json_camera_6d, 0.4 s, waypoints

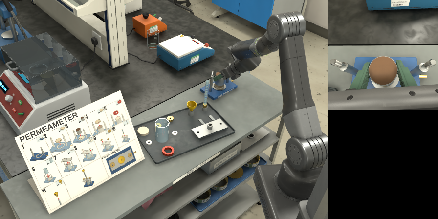R 273 -163 1826, -48 24 84, 72 -44 54, 49. Base. Camera 1140, 1 -76 -65
{"arm": {"position": [0.273, -0.163, 1.826], "rotation": [-0.502, -0.864, -0.041, 0.718, -0.443, 0.537], "gripper": 0.049}, "base": [0.000, 0.000, 0.000]}

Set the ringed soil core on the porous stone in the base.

{"arm": {"position": [0.272, -0.154, 1.836], "rotation": [-0.501, -0.864, -0.043, 0.718, -0.442, 0.538], "gripper": 0.039}, "base": [0.000, 0.000, 0.000]}
